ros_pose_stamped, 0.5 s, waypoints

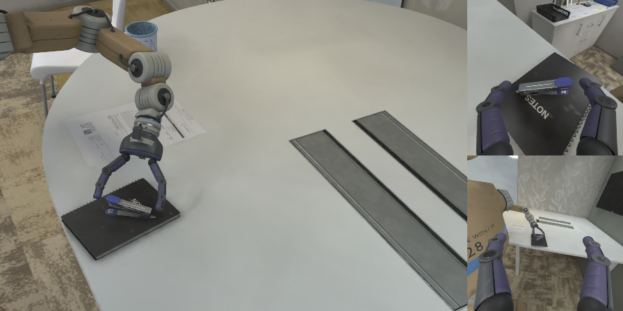R 289 -110 381, -3 100 -7, 99 4 14, 126, tips 0 -74 146, 0 74 147. L 271 466 53, 65 -54 -53, -59 -80 11, 117, tips 0 67 146, 0 -67 147. Camera 1267 171 984, -69 38 -62, 47 88 2
right_pose: {position: {x: 0.2890, y: -0.1096, z: 0.3810}, orientation: {x: -0.473, y: -0.559, z: -0.507, w: 0.455}}
right_gripper: {position: 0.1261}
right_thumb: {thumb_x: 0.0000, thumb_y: -0.0744, thumb_z: 0.1461}
right_index: {index_x: 0.0000, index_y: 0.0736, index_z: 0.1467}
left_pose: {position: {x: 0.2710, y: 0.4656, z: 0.0527}, orientation: {x: 0.839, y: -0.247, z: 0.444, w: 0.194}}
left_gripper: {position: 0.1165}
left_thumb: {thumb_x: 0.0000, thumb_y: 0.0666, thumb_z: 0.1462}
left_index: {index_x: 0.0000, index_y: -0.0665, index_z: 0.1465}

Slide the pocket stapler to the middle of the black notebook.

right_pose: {position: {x: 0.2890, y: -0.1095, z: 0.3810}, orientation: {x: -0.472, y: -0.559, z: -0.508, w: 0.455}}
left_pose: {position: {x: 0.2716, y: 0.4672, z: 0.0352}, orientation: {x: 0.840, y: -0.245, z: 0.442, w: 0.197}}
left_index: {index_x: 0.0000, index_y: -0.0664, index_z: 0.1466}
